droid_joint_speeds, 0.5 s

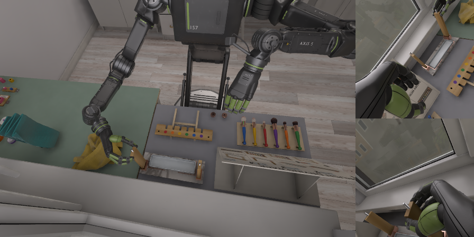R joints 40 28 -13 61 96 -59 8, 633 -197 210, -1 94 -33, 100 1 0, 31, tips 15 25 124, 21 70 125, 4 71 125, -13 67 121, -28 68 109. L joints 88 57 -77 133 67 -76 54, 411 144 291, 0 0 -100, -92 39 0, 38, tips 15 -20 125, 21 -73 125, 4 -73 126, -12 -74 122, -27 -76 109. Torso joints 432. Base. Camera 819 71 871, -46 -17 -87, -20 98 -8

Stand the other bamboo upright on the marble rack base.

[-0.01, -0.01, 0.01, -0.03, 0.01, 0.00, -0.03, 0.84, 0.000, 0.000, 0.000, 0.000, 0.000, 0.000, 0.000, 0.000, 0.000, 0.000, 0.000, 0.000, 0.000, 0.000, 0.000, 0.00, 0.00, 0.00, 0.00, 0.00, 0.00, 0.00, 0.61, 0.000, 0.000, 0.000, 0.000, 0.000, 0.000, 0.000, 0.000, 0.000, 0.000, 0.000, 0.000, 0.000, 0.000, 0.000, 0.000, 0.000, 0.000, 0.000]
